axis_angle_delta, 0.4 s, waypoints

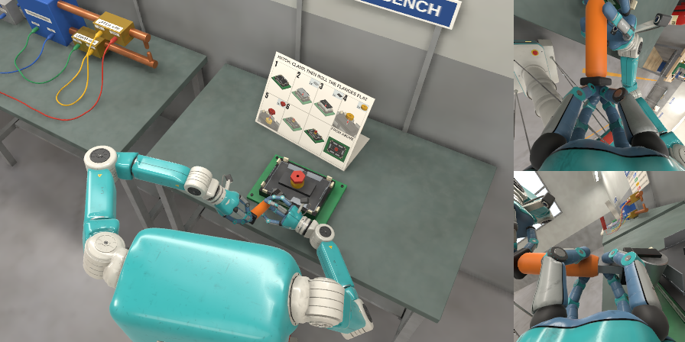R 424 -62 107, 35 92 18, 31 7 -95, 27, tips 0 -26 122, 14 0 121, 0 14 121, -28 0 122. L 318 -22 179, -3 -66 -75, 78 -49 39, 0, tips 0 4 124, 5 0 123, 0 -5 122, -6 0 124. Base. Camera -403 -251 1522, 55 14 -82, 20 -98 -4

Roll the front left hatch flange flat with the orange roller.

right position: 2.8 -0.5 -0.3; rotation: 0.35 0.92 -0.17 10.7; gripper: 1.2; thumb: 0.0 2.2 -1.1; index: -2.9 0.1 -2.2; middle: 0.0 -3.0 -2.2; ring: 3.0 0.1 -1.5
left position: 3.7 -0.7 1.8; rotation: 0.61 -0.19 0.77 0.3; thumb: 0.0 -2.5 -2.0; index: -3.2 0.0 -2.8; middle: 0.0 3.0 -2.6; ring: 3.6 0.0 -3.2
base: 0.0 0.0 0.0
